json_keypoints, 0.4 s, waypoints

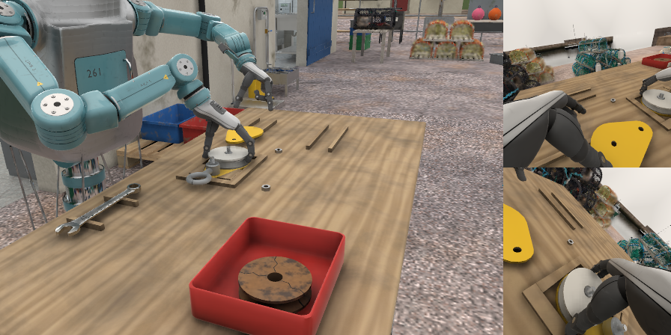R 515 -47 885, -7 1 -100, 98 19 -6, 95, tips 13 2 126, 23 114 118, 3 110 120. L 484 218 945, -1 -54 -84, -100 1 0, 65, tips 15 8 124, 15 -101 125, 6 -44 74. Base. Camera 970 -929 1243, -37 85 -37, 92 39 -2
{"right": {"points": [523.4, -48.1, 1005.0, 458.8, -57.6, 888.9, 571.9, -36.0, 881.5], "thumb": [13.2, 1.6, 126.4], "index": [23.3, 113.6, 117.8], "middle": [2.7, 110.4, 120.0]}, "left": {"points": [485.1, 283.1, 1045.6, 441.8, 218.3, 944.9, 527.2, 217.6, 944.7], "thumb": [14.9, 7.8, 124.2], "index": [15.0, -101.3, 125.1], "middle": [6.4, -43.9, 73.9]}, "base": [0.0, 0.0, 0.000]}

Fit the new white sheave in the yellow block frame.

{"right": {"points": [518.8, -35.1, 1045.4, 454.3, -41.7, 929.0, 568.5, -22.3, 922.4], "thumb": [15.9, -29.4, 113.0], "index": [21.2, 128.6, 107.6], "middle": [4.2, 131.3, 106.7]}, "left": {"points": [481.5, 281.6, 1036.1, 439.0, 216.5, 935.3, 524.0, 216.6, 935.2], "thumb": [14.8, 8.4, 124.4], "index": [15.0, -100.6, 124.9], "middle": [6.4, -43.9, 74.0]}}
